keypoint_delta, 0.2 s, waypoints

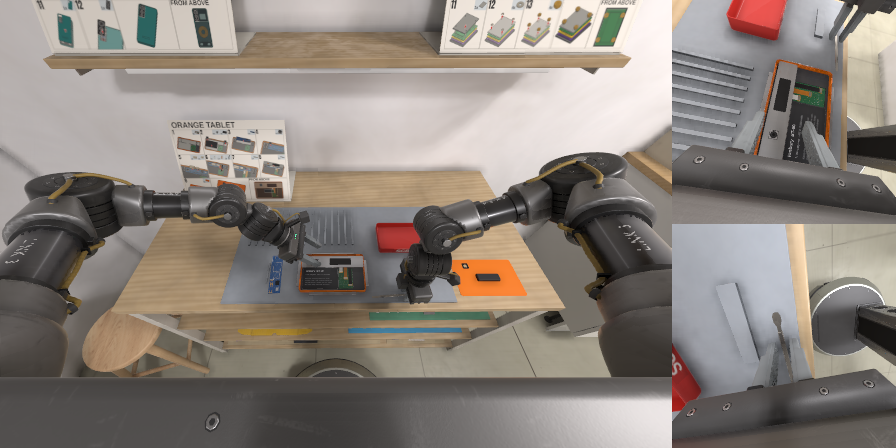R 208 650 246, 0 100 0, 7 0 -100, 17. L -59 592 346, 64 77 1, 0 0 -100, 54. Base. Head 0 52. Camera 668, 0 79 62, 100 0 0

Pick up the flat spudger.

R500502500501500483499500517 L500500500 B500500500
